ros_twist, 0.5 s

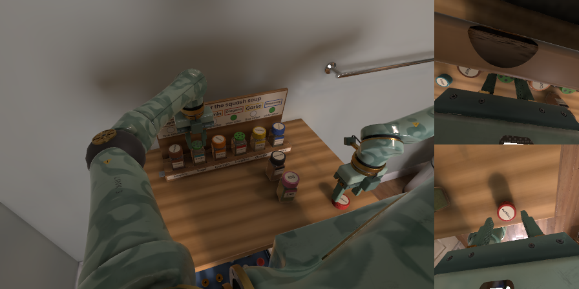R 305 -242 53, -1 0 -100, 0 -100 0, 59. L 586 134 112, -1 0 -100, 0 -100 0, 36. Base. Camera 60 209 609, 70 -19 -69, -28 -96 -2

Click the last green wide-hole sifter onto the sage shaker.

right_twist: {linear: {x: 0.000, y: 0.000, z: 0.000}, angular: {x: 0.00, y: 0.00, z: 0.00}}
right_gripper: {position: 0.059}
left_twist: {linear: {x: -0.001, y: 0.000, z: 0.004}, angular: {x: 0.00, y: 0.00, z: 0.00}}
left_gripper: {position: 0.025}
cmd_vel: {linear: {x: 0.000, y: 0.000}, angular: {z: 0.000}}
